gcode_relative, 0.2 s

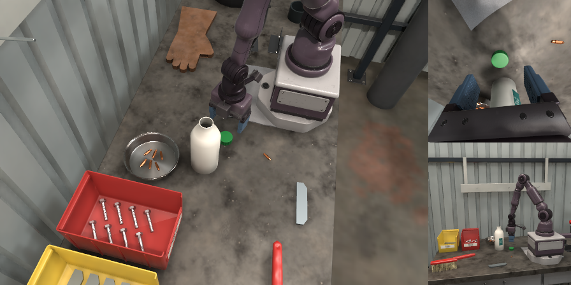R 179 196 97, 0 0 -100, -94 33 0, 77. Camera 116 777 839, 9 -55 -83, -97 -23 5

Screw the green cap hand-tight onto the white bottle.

G91 G1 X0.7 Y2.5 Z-19.9 A-0.2 B-0.1 C1.0 S77.0
